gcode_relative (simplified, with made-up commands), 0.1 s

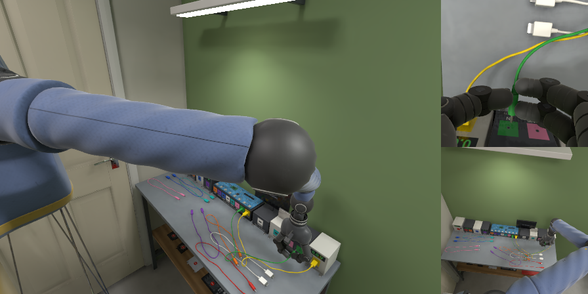R 685 -694 72, 1 1 -100, 7 100 1, 1, tips 0 -13 159, 15 10 160, -15 11 160. Base. Camera 36 -882 814, 69 60 -41, 66 -75 1

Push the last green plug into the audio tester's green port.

G91 G1 X4.8 Y-0.6 Z-8.9 A0.0 B0.0 C0.0 S0.0
M100 (index) 0.0 -1.0 -0.5
M100 (middle) 0.0 -1.0 -0.5
